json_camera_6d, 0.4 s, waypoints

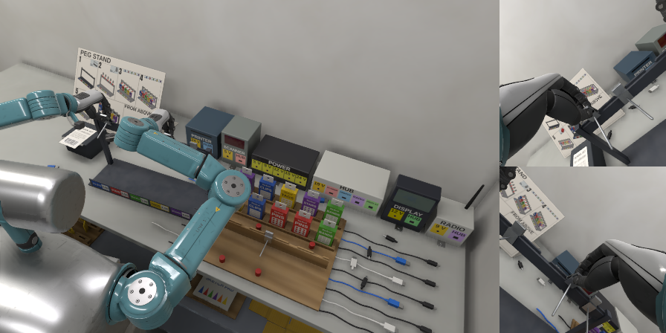R -255 -99 1078, 11 40 91, 27 -90 36, 1, tips 15 38 124, 20 55 125, 5 54 125. L -467 -164 1129, 9 41 91, -40 85 -35, 1, tips 16 -38 124, 22 -54 125, 5 -54 125. Base. Camera 948, 5 -71 -70
{"right": {"position": [-0.255, -0.099, 1.078], "rotation": [-0.957, -0.204, 0.206, 0.268, -0.896, 0.356], "gripper": 0.001, "thumb": [0.015, 0.038, 0.124], "index": [0.020, 0.055, 0.125], "middle": [0.005, 0.054, 0.125]}, "left": {"position": [-0.467, -0.164, 1.129], "rotation": [0.913, 0.330, -0.239, -0.397, 0.849, -0.348], "gripper": 0.001, "thumb": [0.016, -0.038, 0.124], "index": [0.022, -0.054, 0.125], "middle": [0.005, -0.054, 0.125]}, "base": [0.000, 0.000, 0.000]}

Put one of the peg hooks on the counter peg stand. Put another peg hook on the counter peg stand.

{"right": {"position": [-0.251, -0.103, 1.085], "rotation": [-0.958, -0.210, 0.195, 0.280, -0.829, 0.483], "gripper": 0.000, "thumb": [0.016, 0.050, 0.120], "index": [0.020, 0.048, 0.123], "middle": [0.004, 0.050, 0.124]}, "left": {"position": [-0.463, -0.169, 1.138], "rotation": [0.915, 0.321, -0.243, -0.401, 0.779, -0.481], "gripper": 0.000, "thumb": [0.017, -0.051, 0.120], "index": [0.021, -0.047, 0.122], "middle": [0.005, -0.048, 0.123]}, "base": [0.000, -0.001, -0.001]}
